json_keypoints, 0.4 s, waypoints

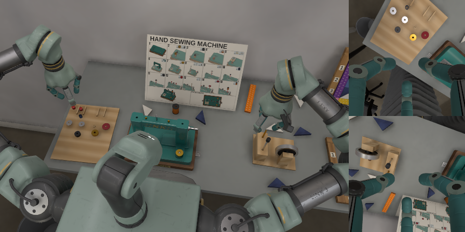R 412 -330 285, 0 1 -100, 21 98 1, 43, tips 0 -30 147, 25 15 147, -26 15 147. L 412 333 286, 0 0 -100, 93 -37 0, 41, tips 0 29 147, 24 -14 146, -25 -14 146. Base. Camera -120 -114 1047, 56 9 -83, 17 -99 1
{"right": {"points": [412.8, -331.5, 405.4, 405.6, -361.4, 285.2, 418.9, -299.3, 285.7], "thumb": [0.0, -30.1, 146.8], "index": [25.5, 14.9, 146.7], "middle": [-25.6, 14.8, 146.6]}, "left": {"points": [411.4, 332.2, 406.0, 440.4, 321.4, 286.1, 383.6, 344.0, 285.9], "thumb": [0.0, 29.2, 146.7], "index": [24.4, -14.1, 146.2], "middle": [-24.5, -14.1, 146.0]}, "base": [0.0, 0.0, 0.000]}

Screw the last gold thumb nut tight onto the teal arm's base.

{"right": {"points": [411.6, -328.3, 406.7, 404.6, -358.5, 286.5, 417.9, -296.6, 286.9], "thumb": [0.0, -30.2, 146.8], "index": [25.7, 15.2, 146.8], "middle": [-25.6, 14.3, 146.7]}, "left": {"points": [410.3, 335.2, 405.5, 439.5, 324.1, 285.6, 382.4, 346.9, 285.3], "thumb": [0.0, 29.1, 146.4], "index": [24.7, -14.2, 146.3], "middle": [-24.9, -14.3, 146.1]}, "base": [6.3, -20.6, 0.028]}
